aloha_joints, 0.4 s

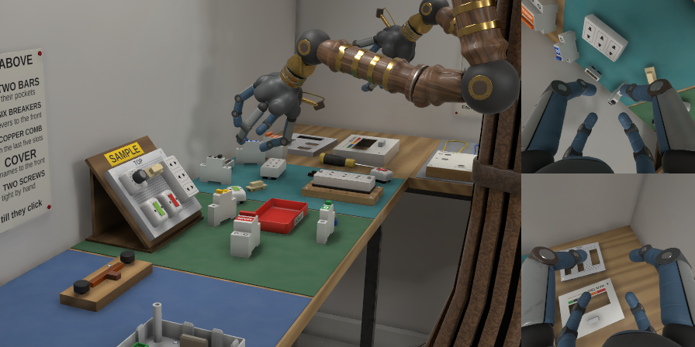R joints 12 -26 -9 137 1 -65 128, 524 -235 232, 72 1 -69, -48 -71 -51, 109, tips 0 -64 179, 64 0 179, 0 65 179, -64 0 179. L joints 0 -27 6 128 1 -65 10, 491 297 131, 59 7 -80, -78 -23 -59, 67, tips 0 43 178, 43 0 179, 0 -44 179, -43 0 179. Torso joints 578. Camera -686 1543 526, 65 -71 -28, -73 -68 3
[-0.008, -0.474, 0.098, 2.237, 0.017, -1.129, 0.183, 0.34, 0.000, 0.043, 0.178, 0.043, 0.000, 0.179, 0.000, -0.044, 0.179, -0.043, 0.000, 0.179, 0.215, -0.461, -0.156, 2.396, 0.019, -1.138, 2.237, 0.56, 0.000, -0.064, 0.179, 0.064, 0.000, 0.179, 0.000, 0.065, 0.179, -0.064, 0.000, 0.179, 0.578]

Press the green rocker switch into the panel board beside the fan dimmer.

[0.028, -0.254, 0.300, 2.176, 0.058, -1.739, -0.053, 0.34, 0.000, 0.043, 0.178, 0.043, 0.000, 0.179, 0.000, -0.044, 0.179, -0.043, 0.000, 0.179, 0.215, -0.461, -0.156, 2.397, 0.018, -1.139, 2.237, 0.56, 0.000, -0.065, 0.179, 0.065, 0.000, 0.179, 0.000, 0.065, 0.179, -0.065, 0.000, 0.179, 0.578]
